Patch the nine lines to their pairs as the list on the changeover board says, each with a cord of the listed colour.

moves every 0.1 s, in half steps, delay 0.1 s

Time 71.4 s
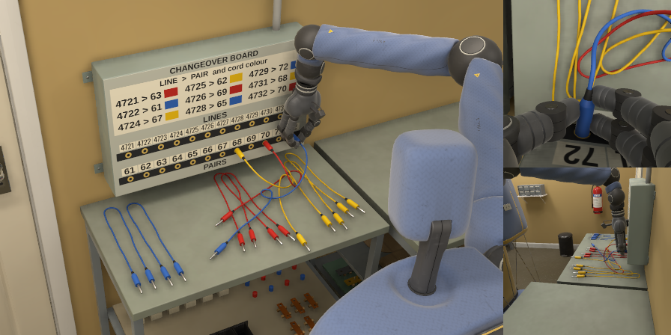C537 R540797679493599510416500446006t500483675i515512677m485512678e630690603

R497496503t500532482i500475487m500471485
R498496501t500518491i500488494m500485492
R497496499t500501500i500504500m500503499
Rt500495502i500509501m500509500
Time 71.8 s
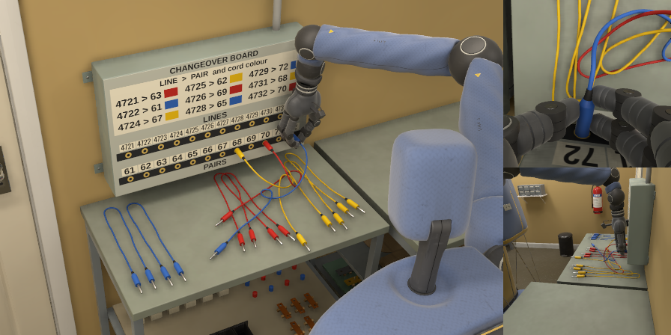C537 R540797679493599511416500446008t500483675i515513677m485514678e631690603

Rt500494502i500510502m500509500
Rt500494501i500508501m500507500
Rt500497500i500503500m500503500
R500490496t500499500m500500501
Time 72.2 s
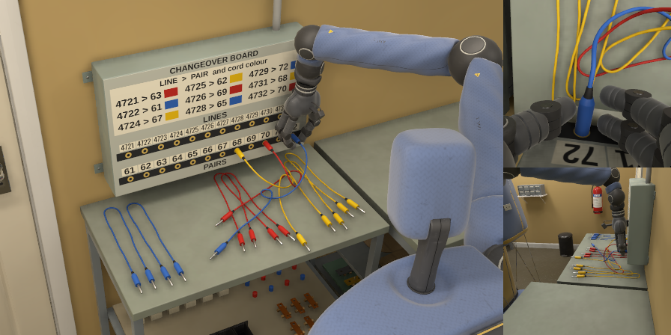C537 R540797679493599511416500446023t500477677i515522678m485522678e631690603

R504478490t500501500i500499500m500499500
R510464477500496500500
R524454447497488499500
R536454417496476495500t500499500i500501500m500501500e553470481
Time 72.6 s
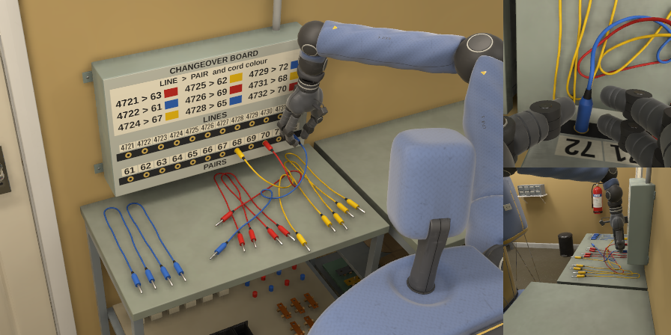C537 R543791673493599510418500443022t500477677i515522678m485521678e637686601

R523464401493458494500e540468482
R495478395493440492500e514472486
R453490409493428494500e472476494
R418496429496422495500e436482502
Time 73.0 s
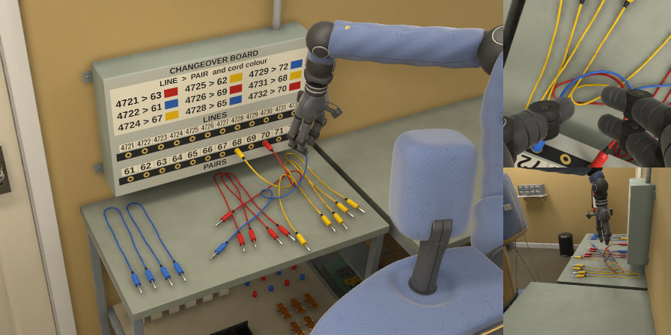C537 R541786652494600505449501414024t500476677i515523678m485522678e641679597

R401498440497422497500e417482503
R400498443497422497500e411482499
R402496444499422498500e410482495
R401498445500422500500e406482492
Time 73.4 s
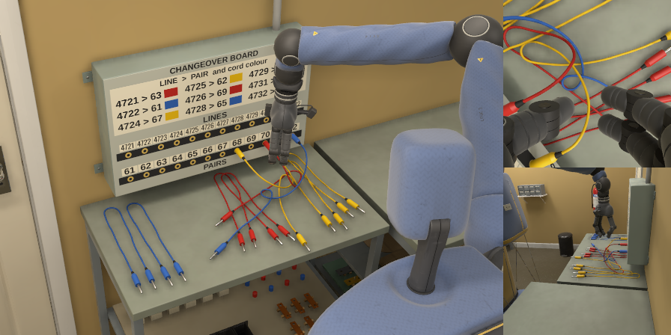C537 R519786640495600500507500400024t500476677i515523678m485522678e622673596

R402506444500424500500
R403518446500424500500
R412542451500432500500
R426562460500444500500
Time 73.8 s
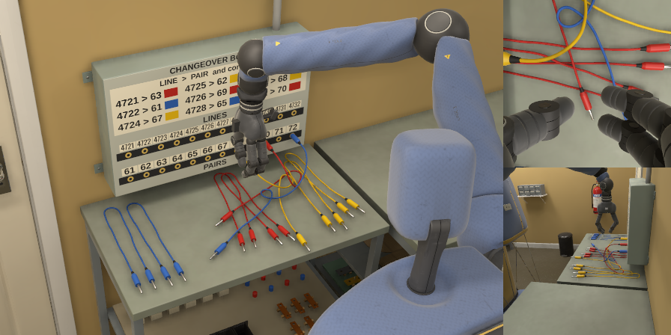C537 R498791629497600497560500420024t500476677i515523678m485522678e601672594

R452560472500464500500e442526501
R476540484501482502500
R492518490501492502500
R499504496501498502500
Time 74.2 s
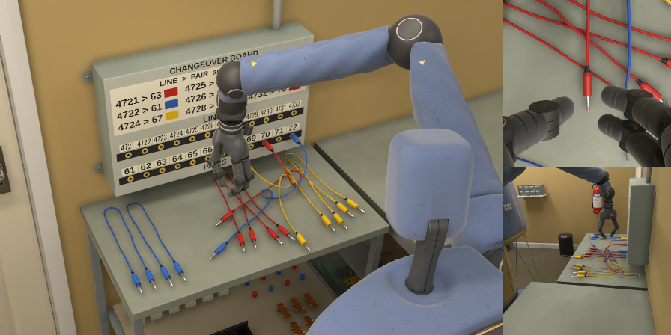C537 R491801625498600497574499433024t500476677i515523678m485522678e592675594

hold
hold
R499496496
hold
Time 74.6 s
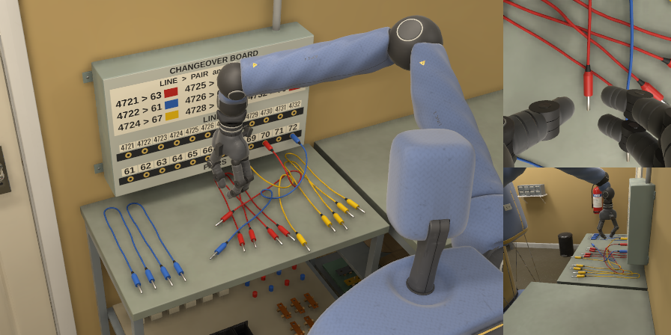C537 R491801625497600497574500433024t500476677i515523678m485522678e593675595

R499504496t500505500i500495500m500495500
R498518494502498499500
R497540493503494501500t500501500i500499500m500499500
R496562489503492501500t500505499i500497499m500496499e496554523
R496572491504492500500t500501500i500499500m500499500e498570529
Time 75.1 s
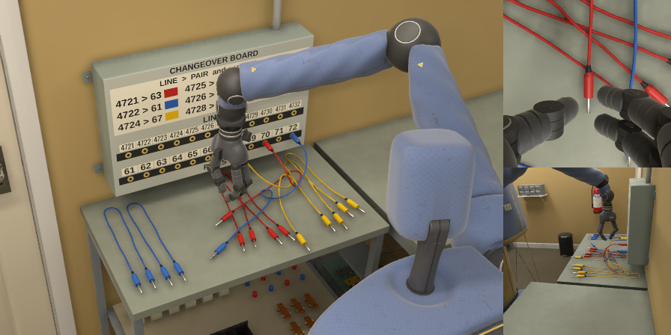C537 R490808625497600498576501435017t500480677i515519678m485519678e592681597

R497568493504494500500
R498552494
R499534496
R496518500501500502500
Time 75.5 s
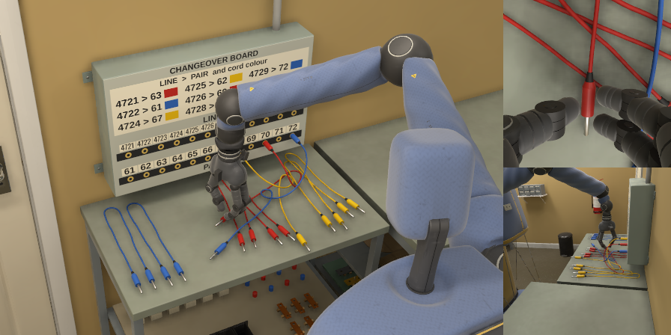C537 R490822624497600499578502438014t500482677i515518678m485517678e591690600

R486504508
R480500514t500496500i500503500m500503500
R478506515
R484510509t500497500i500503500
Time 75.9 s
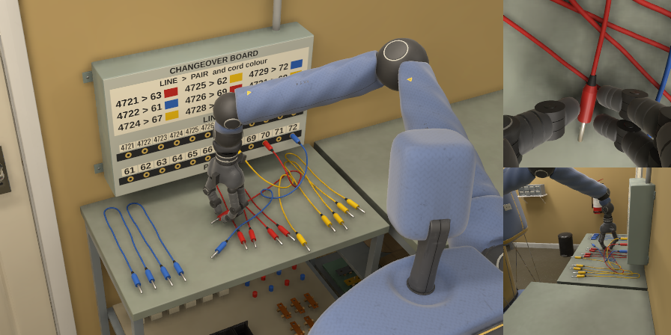C537 R487824626496600499578503437017t500480677i515520678m485519678e587692600

R493516503
R497520499t500505500i500501501m500495500
Ri500502501
Rt500505500i500503502m500495500
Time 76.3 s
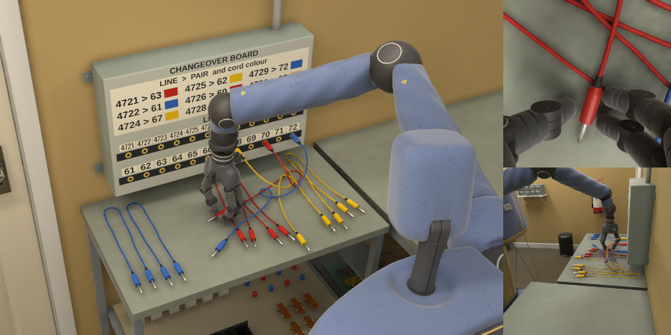C537 R486825627497600500578502437018t500480677i515523676m485518678e585693600

Rt500505500i500503502m500495500
R499516498t500505500i500504502m500495500
Rt500502500m500498500
Rt500506498i500498501m500495498
